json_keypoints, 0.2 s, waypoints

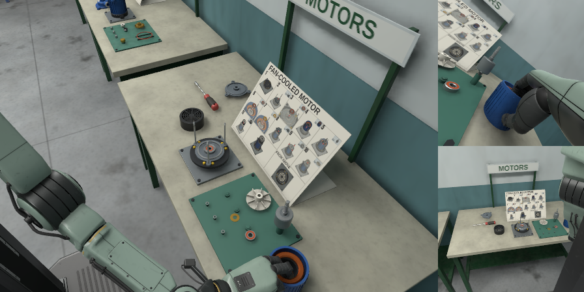R 590 -443 47, 56 -5 -82, 82 -8 57, 29, tips 19 33 148, 29 80 149, 9 83 149, -13 52 68. Base. Camera 343 -642 835, 31 62 -72, 89 -45 0
{"arm": {"points": [522.5, -436.4, 145.9, 570.1, -440.8, 33.1, 610.3, -444.9, 60.9], "thumb": [19.4, 33.5, 148.1], "index": [29.3, 80.3, 149.3], "middle": [8.5, 83.2, 149.3], "ring": [-13.4, 51.6, 67.6]}, "base": [0.0, 0.0, 0.000]}

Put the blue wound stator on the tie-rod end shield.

{"arm": {"points": [518.4, -436.0, 156.3, 574.2, -441.7, 48.7, 602.7, -444.5, 69.5], "thumb": [24.5, 70.7, 132.9], "index": [28.2, 63.9, 143.6], "middle": [7.3, 69.5, 143.2], "ring": [-13.4, 51.9, 67.7]}, "base": [0.0, 0.0, 0.001]}
